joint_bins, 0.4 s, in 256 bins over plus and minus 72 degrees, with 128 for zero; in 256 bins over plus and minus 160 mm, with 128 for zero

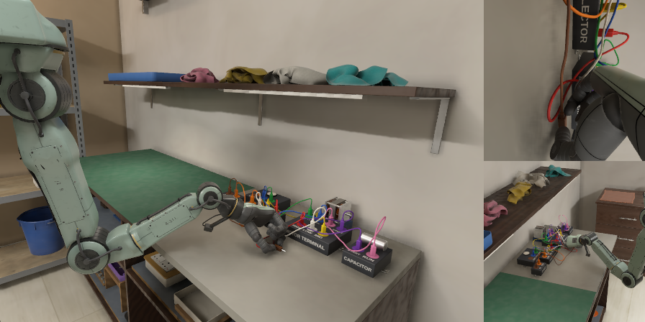R joints 26 5 114 -10 -59 -54, 584 -314 9, 14 -77 -62, 98 18 0, 10, tips 22 36 129, 23 78 131, 8 53 89, -13 49 80. Torso joints 501. Base. Camera -25 -810 468, 65 72 -25, 75 -66 3

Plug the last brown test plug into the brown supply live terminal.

129 128 127 130 128 127 6 128 131 128 129 122 127 128 128 128 128 128 128 128 128 128 128
